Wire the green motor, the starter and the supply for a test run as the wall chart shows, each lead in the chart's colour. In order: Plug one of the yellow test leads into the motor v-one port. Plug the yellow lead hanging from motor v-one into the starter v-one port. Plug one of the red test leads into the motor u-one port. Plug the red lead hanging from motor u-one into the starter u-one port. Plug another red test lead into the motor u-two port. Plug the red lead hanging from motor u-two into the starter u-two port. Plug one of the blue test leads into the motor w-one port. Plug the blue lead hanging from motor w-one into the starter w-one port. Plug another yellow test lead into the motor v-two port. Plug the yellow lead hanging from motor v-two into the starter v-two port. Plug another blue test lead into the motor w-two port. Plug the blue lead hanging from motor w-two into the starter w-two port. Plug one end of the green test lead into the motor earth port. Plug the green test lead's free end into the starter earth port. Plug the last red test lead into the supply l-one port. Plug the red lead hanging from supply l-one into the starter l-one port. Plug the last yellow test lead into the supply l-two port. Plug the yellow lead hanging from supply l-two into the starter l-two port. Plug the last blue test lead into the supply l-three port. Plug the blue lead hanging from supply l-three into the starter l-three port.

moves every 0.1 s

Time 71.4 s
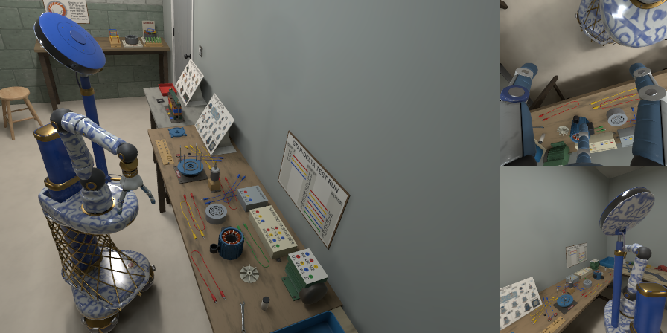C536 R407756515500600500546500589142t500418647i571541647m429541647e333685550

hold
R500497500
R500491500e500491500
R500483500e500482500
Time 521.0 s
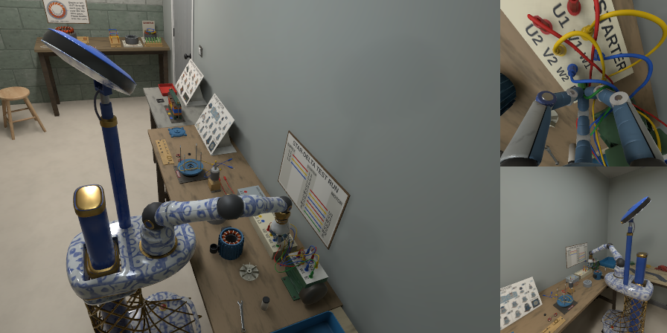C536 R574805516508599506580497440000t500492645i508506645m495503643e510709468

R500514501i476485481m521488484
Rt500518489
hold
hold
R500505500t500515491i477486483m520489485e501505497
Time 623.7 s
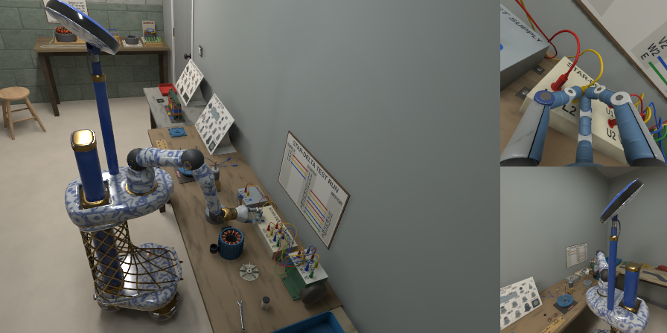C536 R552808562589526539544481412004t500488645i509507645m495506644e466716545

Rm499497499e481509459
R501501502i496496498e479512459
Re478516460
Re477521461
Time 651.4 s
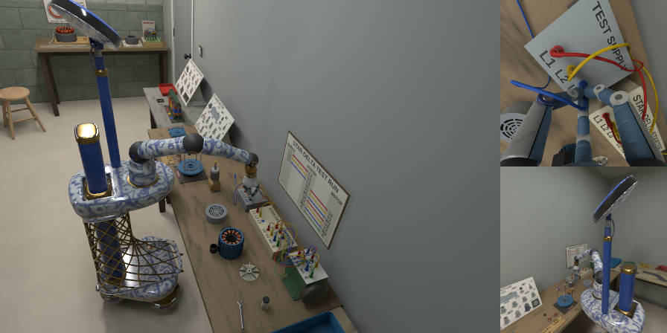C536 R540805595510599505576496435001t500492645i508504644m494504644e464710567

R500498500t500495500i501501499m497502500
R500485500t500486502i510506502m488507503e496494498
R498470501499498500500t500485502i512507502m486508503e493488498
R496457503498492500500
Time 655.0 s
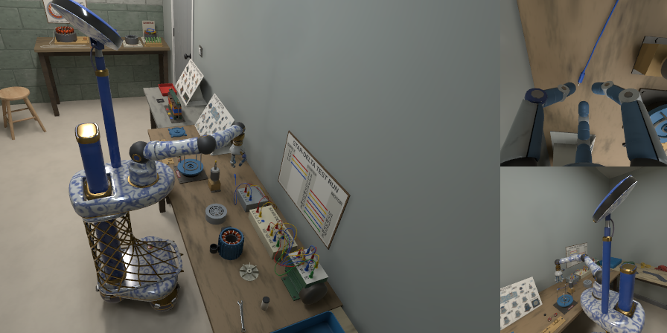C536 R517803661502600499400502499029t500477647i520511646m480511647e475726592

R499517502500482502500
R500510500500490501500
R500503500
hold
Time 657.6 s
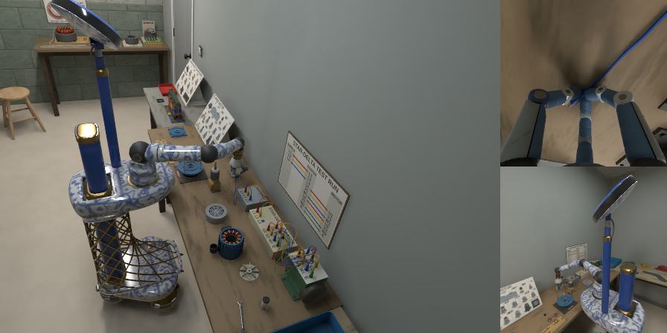C536 R518828662501600500402501480006t500486643i508507641m495507640e478741595

Rt500509497i492494496m506493497
Rt500508497i493494496m504494497
R499504499t500510496i491493494m506493495
R499499499t500518490i481487486m516487487
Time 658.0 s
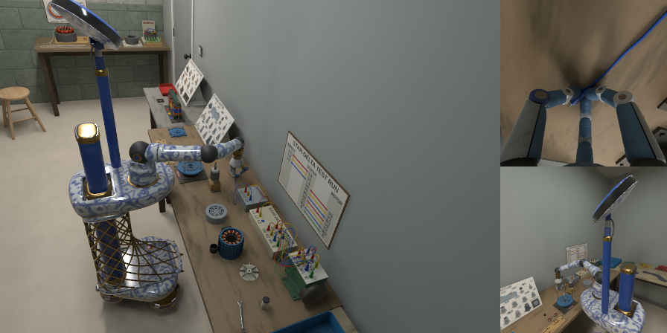C536 R518828662501600500402501480006t500486644i508507642m495507641e478741595

R499493499t500522487i478485481m520485483
R499486500i478485482
R499481500t500517491i484488488m514487488
R499478500t500514493i487490491m511489491
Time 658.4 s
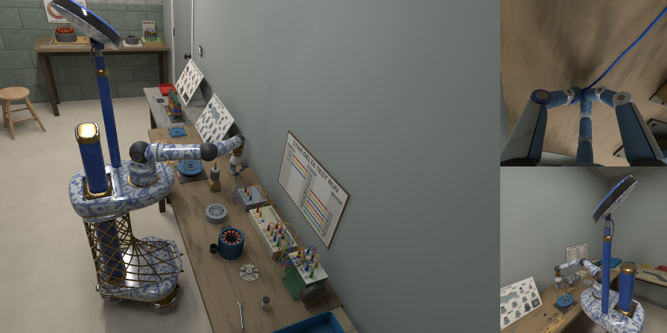C536 R517822662500600500402500479005t500487643i507507642m495507641e477738594

R500477500e499492497
R500485500i486489489e499495498
R500495499t500516491i484488488m513488489
Rt500515492i486489489m512489490
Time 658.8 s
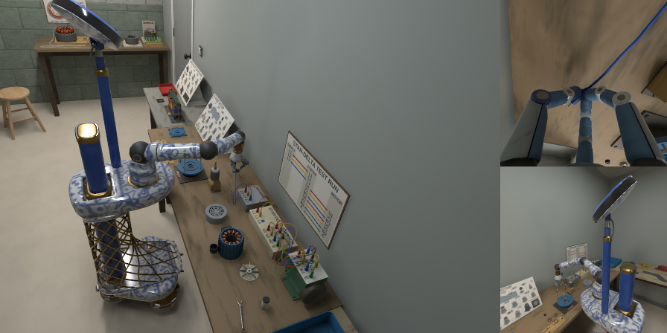C536 R517817662500600500402500479005t500487644i507507642m495507642e477735594

hold
hold
hold
R500486499500502498500
R499471498501506496500t500514493i487490490m511489491
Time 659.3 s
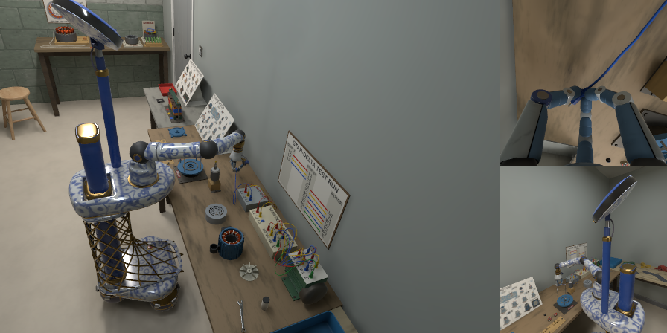C536 R517813662502600500402502482005t500487644i507507642m495507642e477734593

R496461495504517493500e493470482
R495460493506527492500i488490491m510490492e490468476
R495462491508532492500t500515492i487489490m512489491e488468475
R495465491510533493500t500517490i484488487m514487488e486469476
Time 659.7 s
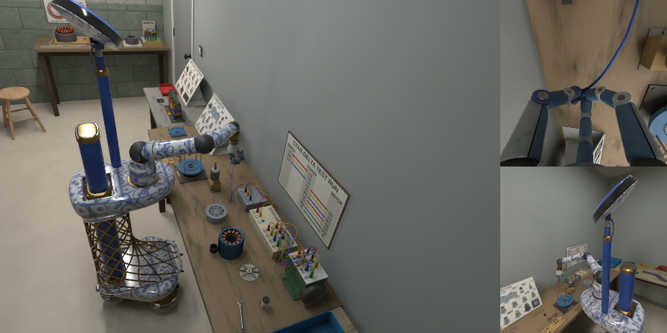C536 R516796659516599506403514521005t500487644i507507642m495507642e473720584

R495468491511533494500t500519489i482486485m516486486e484470477
R495469491513533494500t500520488i480486483m517485484e483471479
R495469491514532495500t500521488i479485483m519485484e481472480
R495469491515532496500e480473481
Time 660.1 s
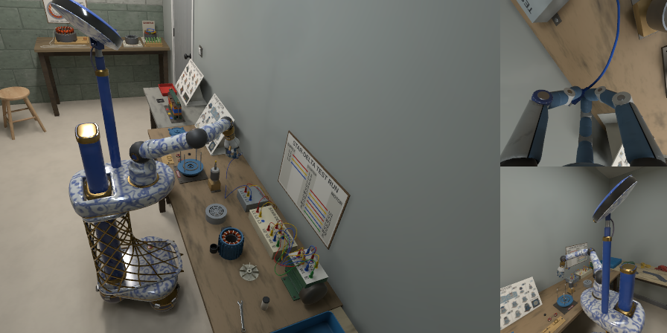C536 R515783656530594514425514565004t500488644i507507642m496508642e465707575

R495469491515532497500e479475483
R496469490516531497500
R497469489516531498500
R497469487516531499500
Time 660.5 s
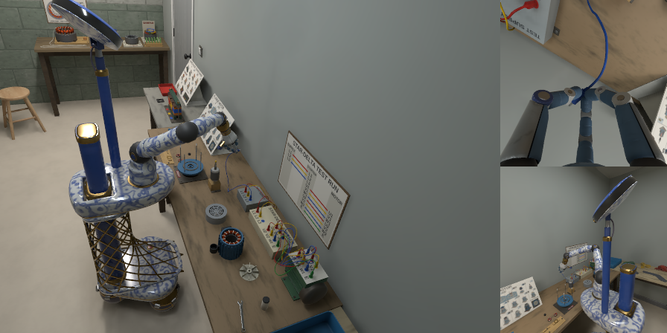C536 R513769651542589519463498593004t500488644i507507643m496508642e455696568

R498468485517532499500e473477487
R499468482516532500500e473479488
R500468479515532500500e472479491
R501467477515532500500
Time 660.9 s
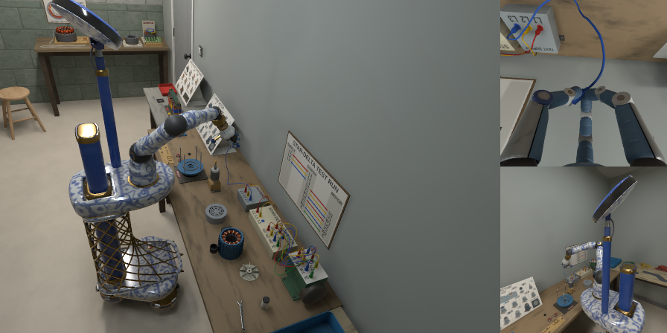C536 R513755643551584517509475597004t500488644i507507643m496508642e443687564

R502467476515532500500
R503467474514532500500
R503467474515532500500
R503468474515532499500e472486499
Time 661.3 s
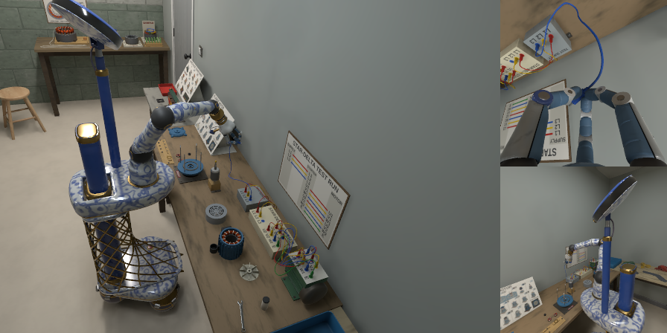C536 R514741632558581510549455575004t500488644i507507643m496508642e430678563

R504468473516531498500
R505469472518530496500
R506473468520529495500
R507476464522527495500
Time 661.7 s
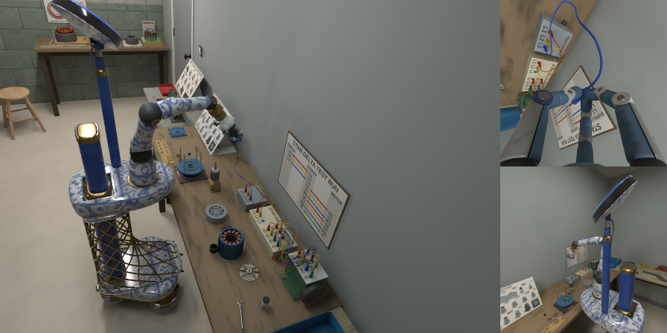C536 R516728619566575504570437533004t500488644i507507643m496508643e418674561

R510481459524524495500
R513486454526522494500
R514490450528520494500e479514466
R515493448530518494500m519484482e481519464
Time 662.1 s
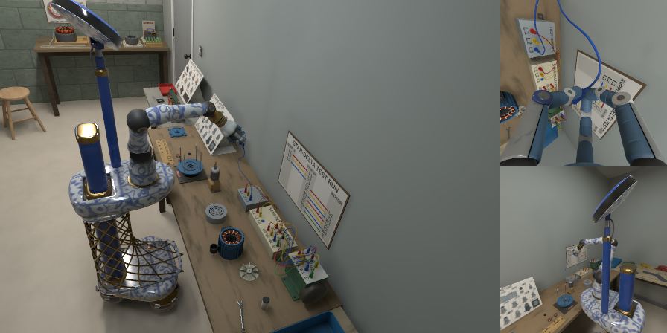C536 R521722600574567511567428483004t500488644i507507643m496508642e409677550

R516499447530517494500e482521466
R516505447530517495500e484520470
R515515450529517497500e488518476
R514525451528517499500e492516481
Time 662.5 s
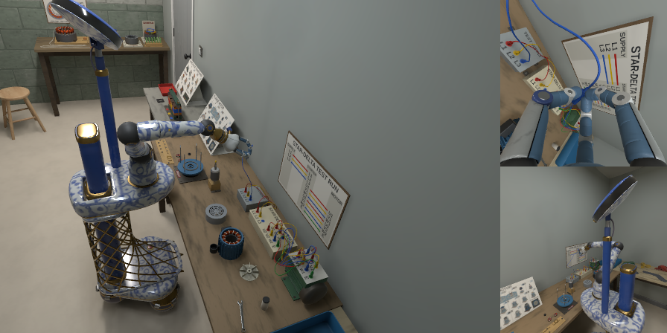C536 R528726577581556518553442439004t500488644i507507643m496508642e402686537

R512534456526516500500e495512487
R511539459524516501500e499507492
R511542461522515501500
R512542464520513501500
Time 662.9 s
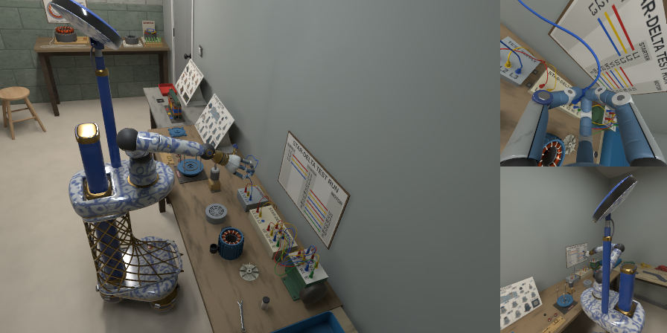C536 R533742560585550518537468413004t500488644i507507643m496508642e403690533

R513542471517510500500
R514542479513506499500
R516541487508503497500
R519541491504501496500
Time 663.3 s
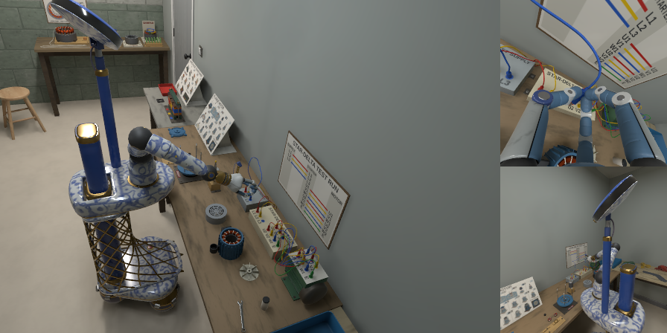C536 R540761552587544520530483406004t500488644i507507643m496508642e413689536

R523543496501499494500
R526548500499496492500
R530548504500494490500
R531547508501493489500
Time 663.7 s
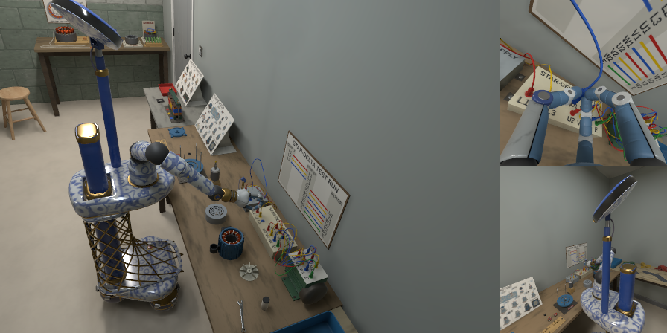C536 R551780552591533526534481408004t500488644i507507643m496508642e430703532

R528548508503494490500
R522549508503495491500
R513542506502497494500
R504532503t500519488m518484483
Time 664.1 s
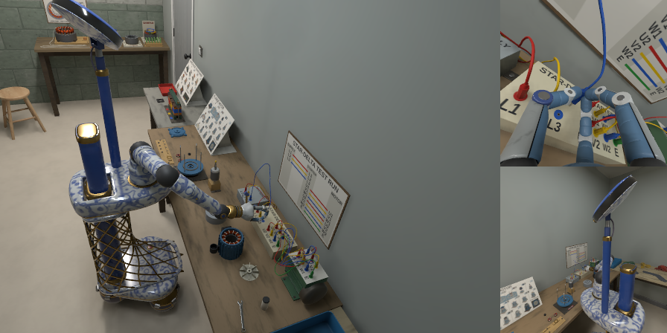C536 R559799555592523533538481409004t500488644i507507643m496508642e441728527

R500517501
R500507501t500514492i485488488m513488489
Rt500513494i487489491m511489491
hold
